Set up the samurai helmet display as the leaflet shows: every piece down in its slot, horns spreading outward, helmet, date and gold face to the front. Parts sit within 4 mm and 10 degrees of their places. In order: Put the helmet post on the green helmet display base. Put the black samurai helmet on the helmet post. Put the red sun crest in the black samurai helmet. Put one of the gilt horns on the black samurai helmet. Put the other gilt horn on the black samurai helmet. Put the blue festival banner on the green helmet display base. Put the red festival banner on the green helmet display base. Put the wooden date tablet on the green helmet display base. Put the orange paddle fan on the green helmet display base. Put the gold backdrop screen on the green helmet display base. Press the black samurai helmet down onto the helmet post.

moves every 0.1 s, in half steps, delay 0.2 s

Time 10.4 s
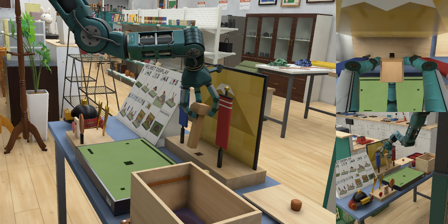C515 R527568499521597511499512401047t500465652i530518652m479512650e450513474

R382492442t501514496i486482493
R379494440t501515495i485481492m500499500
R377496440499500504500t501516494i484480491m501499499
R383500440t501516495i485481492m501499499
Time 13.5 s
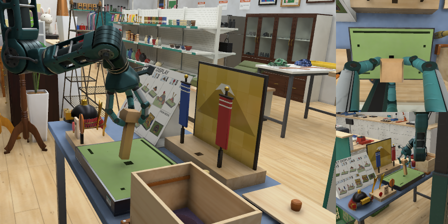C515 R476570473523597512501513401048t500465652i530517651m477513651e403529472

R496506499508502487500t501516495i485481492m500498500
R498504500t501516495i485480492m500498500
Rt501516494i485481491m500498499
R500500500500498500500t501516495i485481492m500498499
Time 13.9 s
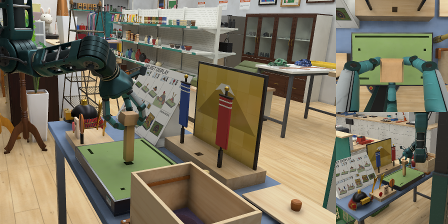C515 R475572474534592519502520402048t500465652i530517651m477513651e397529474

R500500500t501516495i485481492m500498499
Rt501516495i484480492m500498500
Rt501517494i484480491m500497499
Rt501517494i484480491m500497499
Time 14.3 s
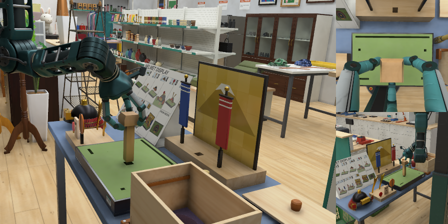C515 R475572474534592520503520402048t500465652i530517651m477513650e397529474

Rt501517494i484480491m500497499
Rt501517494i484480491m500498500
Rt501518494i483479491m500497500
R500500500t501518494i482479490m500497500
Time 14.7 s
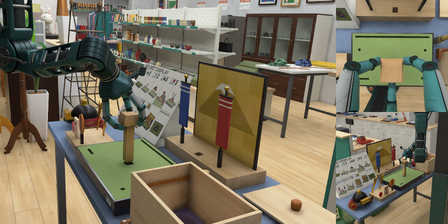C515 R475572474534592519503520402047t500465652i530517651m477513650e397529474

R500506500t501518494i483479491m501497500
R502510500t501517494i483479491m500497500
R502512500t501517494i484480491m500497499
R502508500t501517494i484480491m499498499
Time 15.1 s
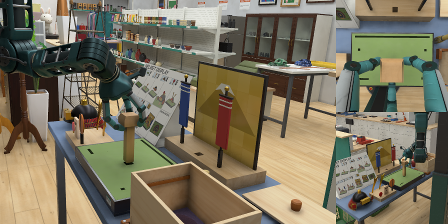C515 R475573474534592519503520402047t500465652i530517651m477513651e397529474

R500508500t501516495i485481492m499498500
R498508500t501516495i484480492m499498500
Rt501517494i483480491m500497500
Rt501517494i484480491m500497499
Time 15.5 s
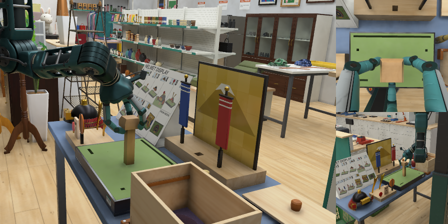C515 R476575474534592520503520402048t500465652i530517651m477513651e397529474

Rt501517494i484480491m500497499
Rt501517494i484480491m500497499
R500502500t501517494i484480491m499497500
R500510500t501517494i483480491m500497500
R500520500t501518494i483479491m500497500
R500526500t501517494i483480491m500497500
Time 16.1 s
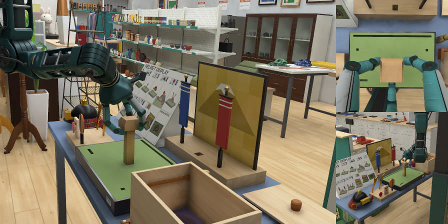C515 R475575474534592520503520402048t500465652i530517651m477513650e397529474

R500528500t501517494i483480491m500497500
R500522500t501517494i484480491m499497499
R500514500t501517494i484480491m499497499
Rt501516495i484481492m499497500
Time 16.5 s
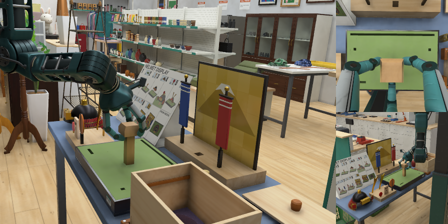C515 R475580474534592520503520402048t500465652i530517651m477513651e397529474

Rt501517494i484480491m499497500
Rt501517494i483480491m500497500
Rt501517494i483480491m500497500
R500502500t501513496i487485494m500498500
Rt500504499i496495499m500499500
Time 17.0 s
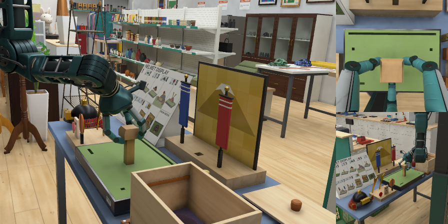C515 R475582474534592520503520402048t500465652i530517651m477513651e397529474

Rt500499500i501500500m499500500
Rt500499500m498501500
Rt500499500i501501500m497502500
Rt500498500i501501500m497502500
Rt500494500i505503500m493504500
Rt500491500i507504500m489506501
